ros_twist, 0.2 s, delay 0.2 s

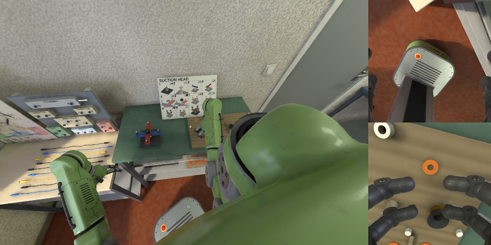R 373 -407 60, 0 0 -100, 24 97 0, 28, tips 18 -22 131, 18 22 131, -18 22 130, -18 -22 131. L 435 190 70, 0 0 -100, 48 -88 0, 126, tips 18 74 147, 18 -74 147, -18 -74 147, -18 74 147. Base. Head -35 52. Camera 94 -44 736, 51 -36 -78, -57 -82 0

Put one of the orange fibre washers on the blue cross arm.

right_twist: {linear: {x: 0.003, y: 0.006, z: -0.033}, angular: {x: 0.00, y: 0.00, z: 0.00}}
right_gripper: {position: 0.028}
right_thumb: {thumb_x: 0.000, thumb_y: 0.000, thumb_z: 0.000}
right_index: {index_x: 0.000, index_y: 0.000, index_z: 0.000}
right_middle: {middle_x: 0.000, middle_y: 0.000, middle_z: 0.000}
right_ring: {ring_x: 0.000, ring_y: 0.000, ring_z: 0.000}
left_twist: {linear: {x: 0.000, y: 0.000, z: 0.000}, angular: {x: 0.00, y: 0.00, z: 0.00}}
left_gripper: {position: 0.126}
left_thumb: {thumb_x: 0.000, thumb_y: 0.000, thumb_z: 0.000}
left_index: {index_x: 0.000, index_y: 0.000, index_z: 0.000}
left_middle: {middle_x: 0.000, middle_y: 0.000, middle_z: 0.000}
left_ring: {ring_x: 0.000, ring_y: 0.000, ring_z: 0.000}
cmd_vel: {linear: {x: 0.000, y: 0.000}, angular: {z: 0.00}}
head: {pan: 0.00, tilt: 0.00}
